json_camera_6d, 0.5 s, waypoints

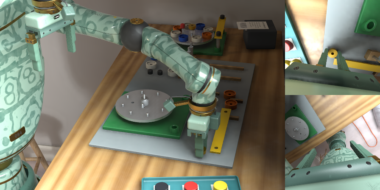R -214 -95 1163, 4 86 51, -57 44 -70, 110. L 156 142 1260, 4 86 51, 35 -49 80, 28. Base. Camera 794, -4 -86 -51
{"right": {"position": [-0.214, -0.095, 1.163], "rotation": [0.824, 0.263, -0.502, -0.565, 0.437, -0.700], "gripper": 0.110}, "left": {"position": [0.156, 0.142, 1.260], "rotation": [-0.936, -0.143, 0.321, 0.349, -0.487, 0.800], "gripper": 0.028}, "base": [0.000, 0.000, 0.000]}

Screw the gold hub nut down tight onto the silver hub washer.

{"right": {"position": [-0.215, -0.095, 1.163], "rotation": [0.824, 0.262, -0.502, -0.566, 0.437, -0.700], "gripper": 0.110}, "left": {"position": [0.121, 0.087, 1.281], "rotation": [-0.986, -0.047, 0.161, 0.163, -0.504, 0.848], "gripper": 0.018}, "base": [0.000, 0.000, 0.000]}
